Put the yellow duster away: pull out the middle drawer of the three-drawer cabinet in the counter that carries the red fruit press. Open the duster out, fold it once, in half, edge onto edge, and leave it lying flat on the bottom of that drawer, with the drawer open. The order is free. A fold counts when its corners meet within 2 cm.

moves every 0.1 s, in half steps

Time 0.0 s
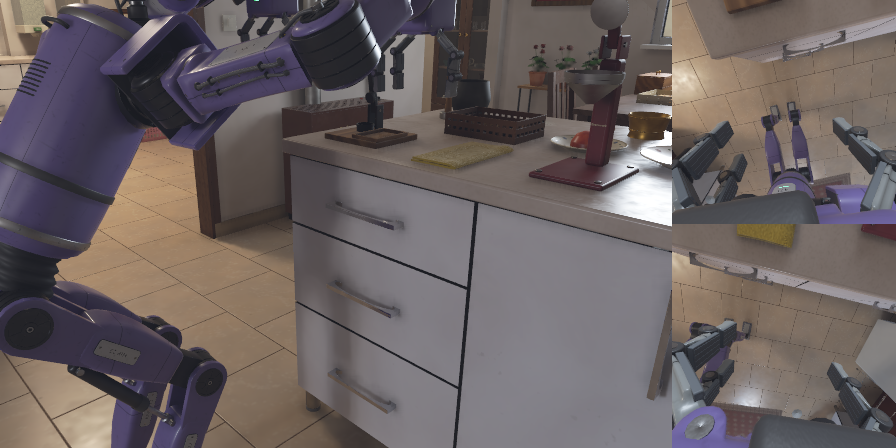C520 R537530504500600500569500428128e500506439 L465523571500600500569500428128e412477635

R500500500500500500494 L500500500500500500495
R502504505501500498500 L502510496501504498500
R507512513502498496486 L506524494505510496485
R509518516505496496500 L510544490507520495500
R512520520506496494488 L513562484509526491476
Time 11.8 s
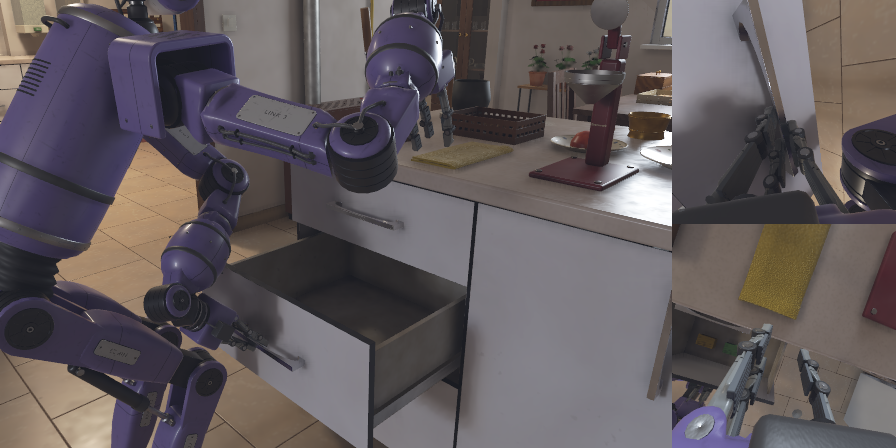C520 R550554529525594524578495438045e510545451 L451667517553567552451574453012e434588559

Re490454472
Re488450471
Re487452473
Re487450477
Re489452483
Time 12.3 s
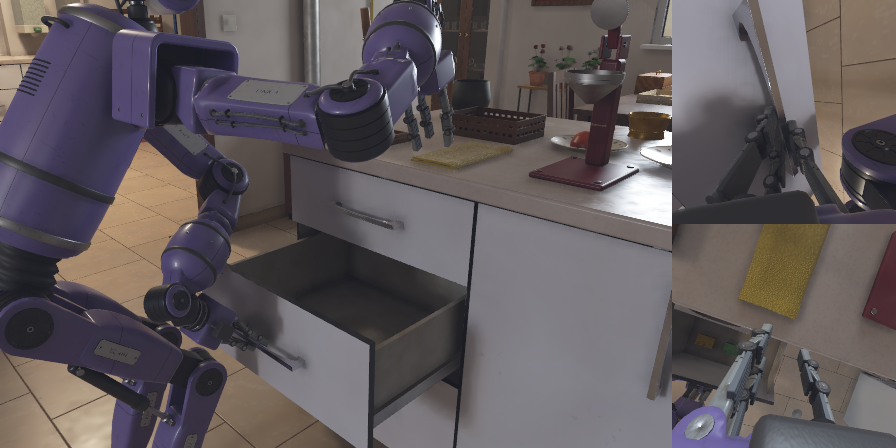C520 R550553529525594524578495438045e507531443 L451667517553567552451574453012e434588559

Re489458483
Re487462486
Re490462490 L497500496499500502518
R503500506498498499500
R511500517495492497500 L497500496500500500500
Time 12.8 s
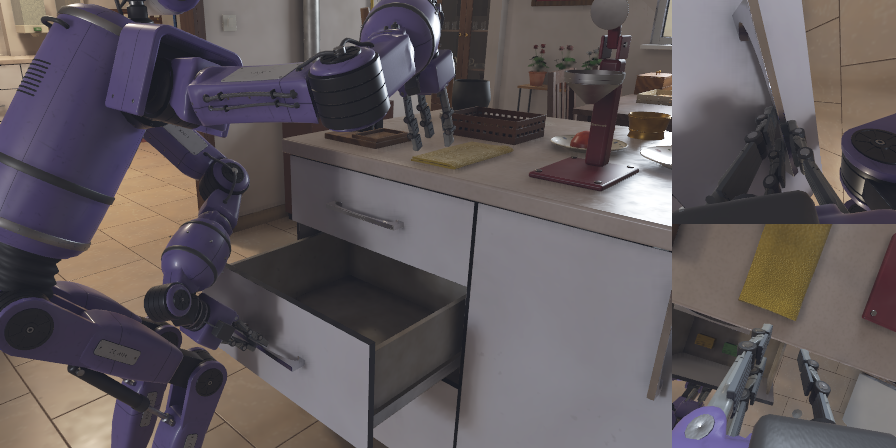C520 R551554530525594523579494439045e504520441 L451667516552568551451573453016e435588559

R520504534489486492500
R530504550483482489500 L500498500
R534506559482478488500
R537504563482476488500e498372592
R538504564480476487500e499398604 L494494494496500503500
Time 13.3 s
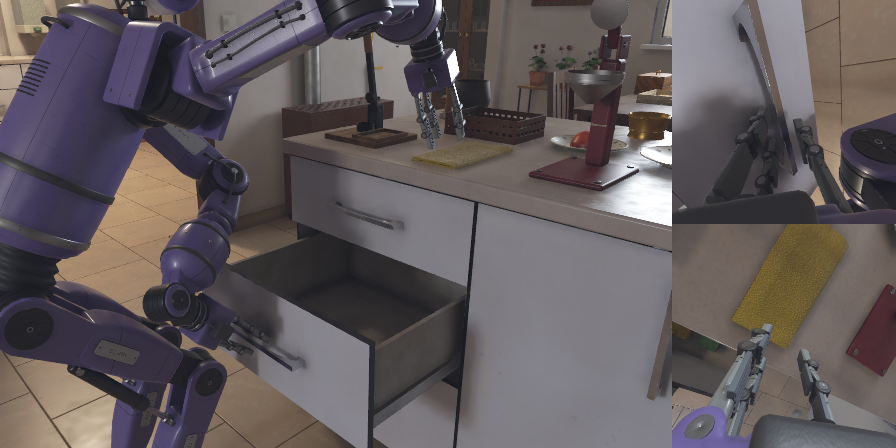C520 R560555545531594512588477458045e506491458 L450667516552568551451573453030e434588558

R537508566480476487500 L485484485492500507500
R537508566480474487500 L481474481490500510500
R538506564481474485500 L478464481488502514500
R538504564483476486500e504488593 L484448487484502517500e530468532
R537504566482476488500e511508585 L493430496480500521500e552436539
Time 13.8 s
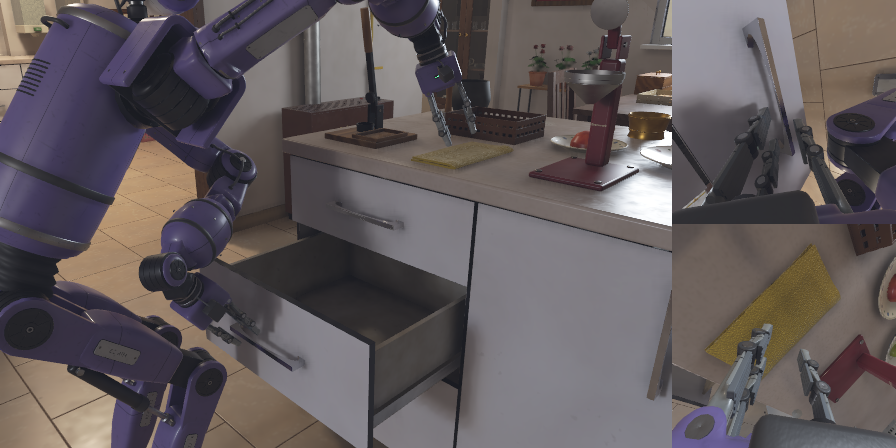C520 R569557561539592503591462482045e506478487 L446658512545578543443562446030e439584563

R532510555483478489500e514520567 L496416503476498523500e564408546
R524514540487484491500e512522545 L497408505475498525500e557406555
R515516522492490494500 L497406505476500528500e546410563
R506522510 L499406506476500528500
R503526504e498500508 L504410514477500526500
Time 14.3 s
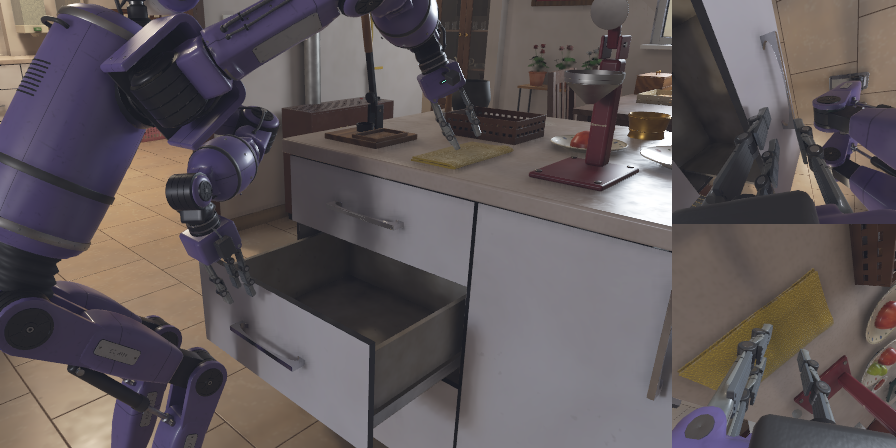C520 R575562571545589499589455498045e508483500 L445630513521596520431529434030e452561580

R502526501e497496510 L512416525479500523500
R491516504e499500502 L523426542487498516500
R475508505e500500496 L536436560494498508500
R460502506e499498488 L545444572499500502500
R450500512e501500489 L550448579
